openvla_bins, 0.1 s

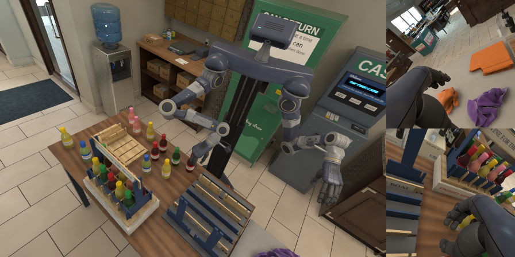R 29 190 1027, -15 74 66, -88 21 -43, 22, tips 15 28 124, 23 65 125, 6 65 126, -10 40 66, -21 39 60. L 540 273 818, -22 85 48, 25 -43 87, 96, tips 15 12 123, 21 -106 124, 4 -106 125, -13 -107 122, -28 -104 102. Base. Camera 1013, 15 -72 -67

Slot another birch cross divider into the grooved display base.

145 136 126 130 120 121 59 128 128 128 128 128 128 128 128 128 128 128 128 128 128 128 128 128 128 128 128 128 255 128 128 128 128 128 128 128 128 128 128 128 128 128 128 128 128 128 128
